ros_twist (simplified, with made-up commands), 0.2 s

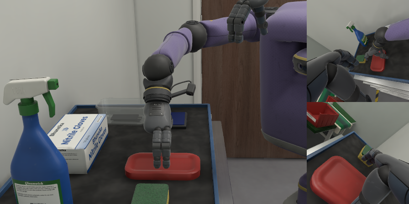R 681 -90 999, 2 3 -100, 71 71 4, 83, tips 17 -30 91, 26 112 93, 7 112 93. L 468 -27 1249, 0 0 -100, -100 0 0, 83, tips 17 11 104, 26 -92 107, 7 -92 107. Camera 1153 491 1391, -57 -75 -34, -78 62 -5

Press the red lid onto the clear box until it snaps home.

right_twist: {linear: {x: -0.003, y: 0.001, z: -0.052}, angular: {x: 0.00, y: 0.00, z: 0.00}}
right_gripper: {position: 0.083}
right_thumb: {thumb_x: 0.000, thumb_y: 0.000, thumb_z: 0.000}
right_index: {index_x: 0.000, index_y: 0.000, index_z: 0.000}
right_middle: {middle_x: 0.000, middle_y: 0.000, middle_z: 0.000}
left_twist: {linear: {x: 0.000, y: 0.000, z: 0.000}, angular: {x: 0.00, y: 0.00, z: 0.00}}
left_gripper: {position: 0.083}
left_thumb: {thumb_x: 0.000, thumb_y: 0.000, thumb_z: 0.000}
left_index: {index_x: 0.000, index_y: 0.000, index_z: 0.000}
left_middle: {middle_x: 0.000, middle_y: 0.000, middle_z: 0.000}
